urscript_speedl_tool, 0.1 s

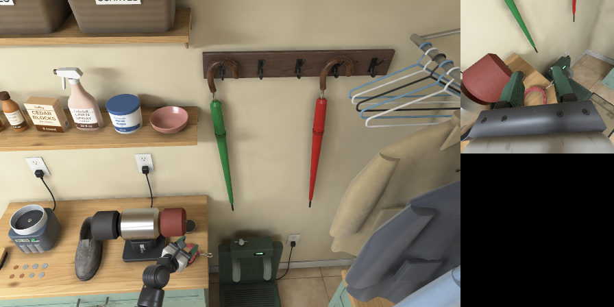R -143 1097 644, 50 29 82, 83 11 -54, 50. Camera 1303, 1 69 73, 100 -2 0

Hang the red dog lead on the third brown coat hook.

speedl(in_tool([-0.211, 0.022, 0.099, -0.06, -0.62, -0.23]), a=5)
rq_move(118)
